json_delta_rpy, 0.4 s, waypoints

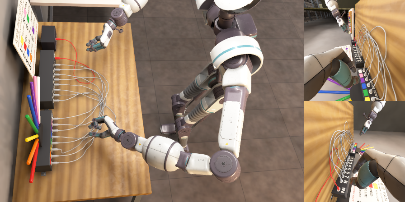R 695 -225 145, 86 5 -50, 1 99 12, 6, tips 21 39 153, 24 77 155, 9 54 93. L 696 324 142, 86 -4 -51, -2 99 -12, 6, tips 21 -39 153, 24 -77 155, 9 -54 92. Base. Camera 693 1027 1608, -19 -50 -85, -98 13 15

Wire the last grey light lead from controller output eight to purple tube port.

{"right": {"position": {"x": -61.8, "y": -23.1, "z": 10.9}, "rotation": {"roll": 0.1, "pitch": 0.0, "yaw": 0.1}, "thumb": {"thumb_x": 0.2, "thumb_y": 0.0, "thumb_z": 0.2}, "index": {"index_x": -0.8, "index_y": 0.2, "index_z": -0.1}, "middle": {"middle_x": 0.0, "middle_y": 0.0, "middle_z": -0.4}}, "left": {"position": {"x": -62.7, "y": 24.1, "z": 11.2}, "rotation": {"roll": -0.1, "pitch": 0.0, "yaw": -0.3}, "thumb": {"thumb_x": -0.2, "thumb_y": -0.1, "thumb_z": 0.1}, "index": {"index_x": -0.1, "index_y": 0.3, "index_z": 0.0}, "middle": {"middle_x": 0.0, "middle_y": 0.2, "middle_z": -0.7}}, "base": {"forward": -0.1, "left": 0.0, "turn_left": 0.0}}
